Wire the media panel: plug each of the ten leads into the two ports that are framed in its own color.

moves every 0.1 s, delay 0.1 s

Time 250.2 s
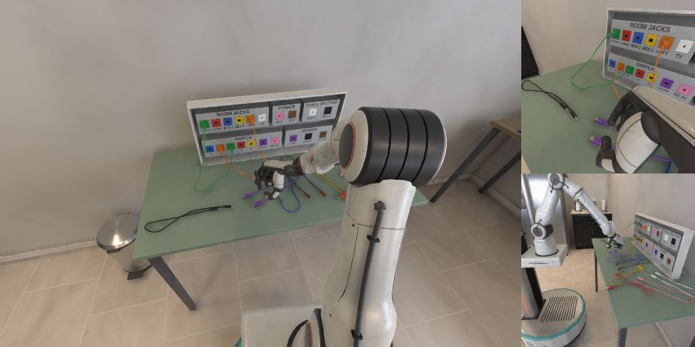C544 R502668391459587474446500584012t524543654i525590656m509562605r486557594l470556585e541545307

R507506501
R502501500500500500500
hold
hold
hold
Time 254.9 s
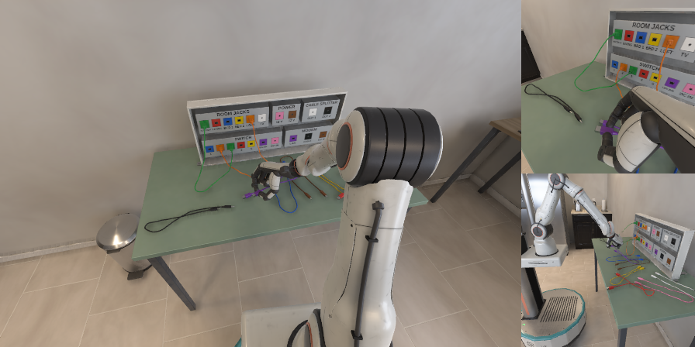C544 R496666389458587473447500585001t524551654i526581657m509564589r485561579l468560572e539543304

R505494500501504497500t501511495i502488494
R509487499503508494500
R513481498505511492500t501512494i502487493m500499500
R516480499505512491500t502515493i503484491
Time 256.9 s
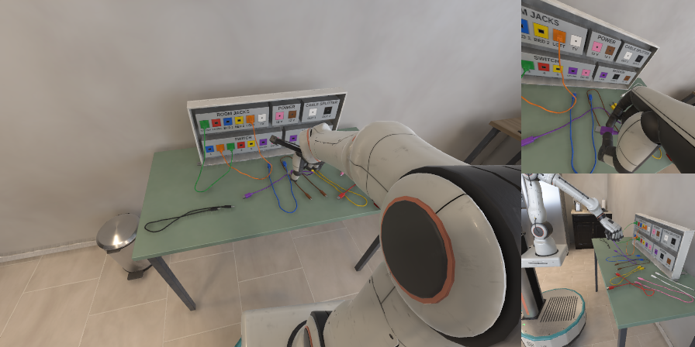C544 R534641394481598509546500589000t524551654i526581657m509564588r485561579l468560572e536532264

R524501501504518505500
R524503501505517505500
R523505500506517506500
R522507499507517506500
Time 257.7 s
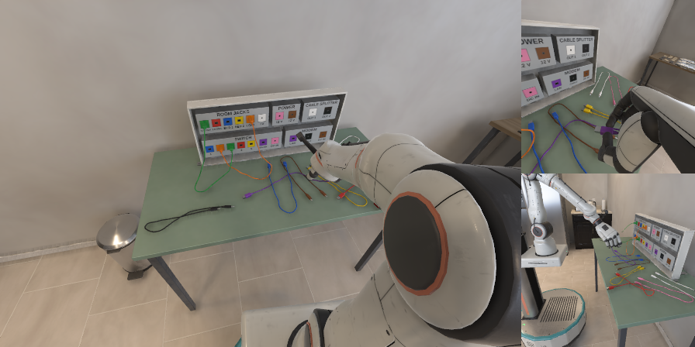C544 R551645398474590536582501558000t524551654i526581657m509564588r485561579l468560572e536532268

R500514534504515501500
R495517546503516501500
R492518552502516500500
R492517551501515500500
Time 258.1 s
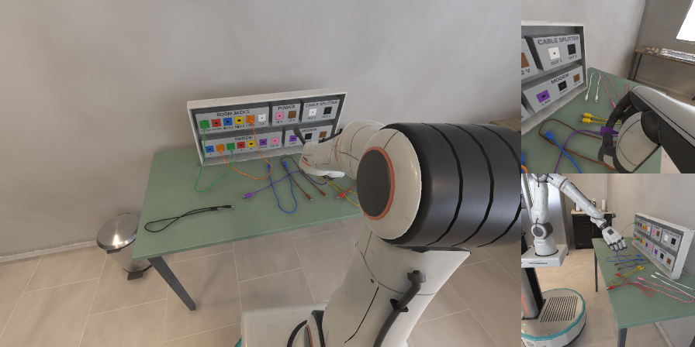C544 R551652415480587545592501538000t524551654i526581657m509564588r485561579l468560572e535536290

R491513552501512500500
R490509552502508500500
R490506549
R490504546
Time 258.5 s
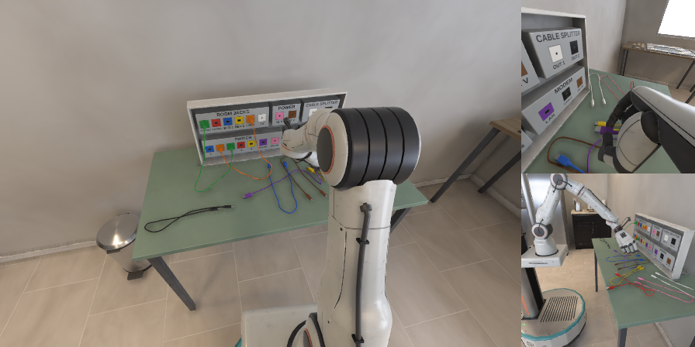C544 R547657437487587548597502524000t524551654i526581657m509564588r485561579l468560572e531547311

R491501539
R492500533
R494500526
R495501520
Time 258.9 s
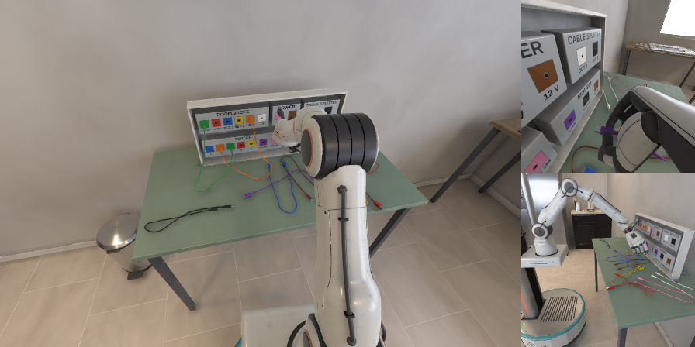C544 R543658454487587548597501523000t524551654i526581657m509564588r485561579l468560572e529555321

R498500510
R499499503
Rt504523488i505476485
Rt503519490i504480487m500501499r500501499
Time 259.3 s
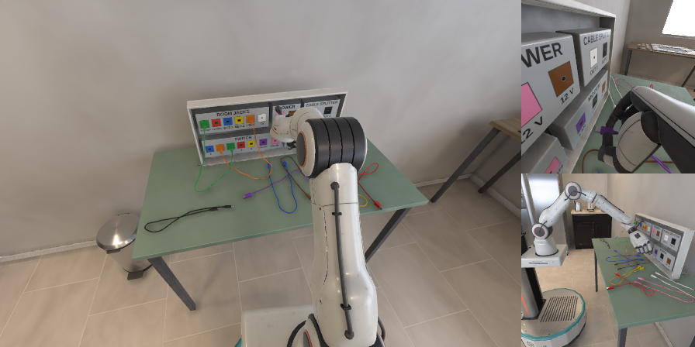C544 R542659458487587549597501523000t524551654i526581657m509564588r485561579l468560572e529557323

R501499500500501500500t503515493i503484491m500501497r500502497l500501498
R500499503500504500500t502511495i502488493m500501498r500501498
R498500506499506499500m499500500l501500500
R497500508499507499500m500500502r500500501
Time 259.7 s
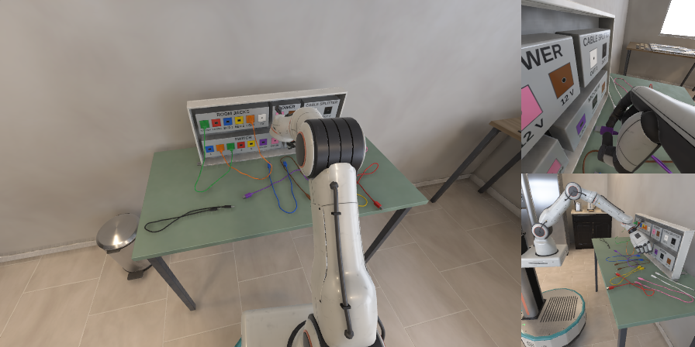C544 R542659459489587549598501520001t524551654i526581657m509565586r486562577l468561570e528560325

R497499509500507500500t502514494i503486492m500499502r500499502l501499502
R497499508500507500500t503516492i504483490
R497500507499507500500t503519490i504481488
R498500507499506500500t503521489i503478486
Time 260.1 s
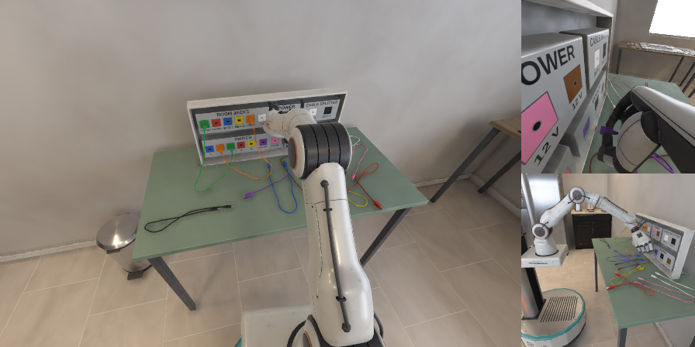C544 R541659463495587549600501509000t525551654i529581657m509564588r486561579l468560572e525566330

R499500507500505499500t503524487i501476484
R499499506t504525487
R499499505500501500500t503524488i504477485
R499499504t503521490i504479487
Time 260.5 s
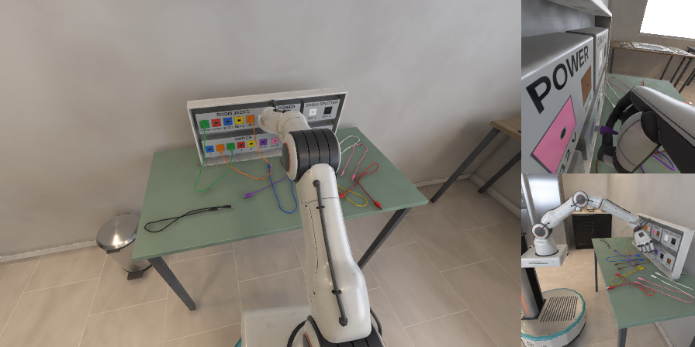C544 R541659466499588548600500503000t525551654i526581657m509564588r486561579l468560572e524570333

R499499503t503517492i503482490m500501498r499501498l500501499
Rt502513494i502486492l500501498
Rt502512495i502487493m500501499l501500499
Rt502515493i502484491m500500501r500500501l501499501
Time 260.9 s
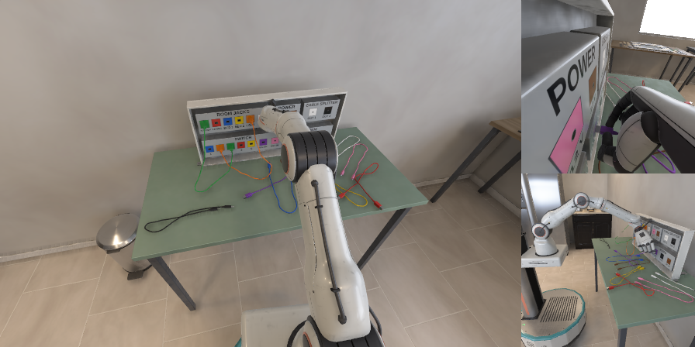C544 R540659467498588548600500503001t525551654i526581657m509565587r485562578l468561571e524571334

Rt502512495i503487493r500500501
Rt502516493i503484491
R500499501t503519491i504481489m500499501
R500499502t503521489i504479487
Rt504524487i505477485
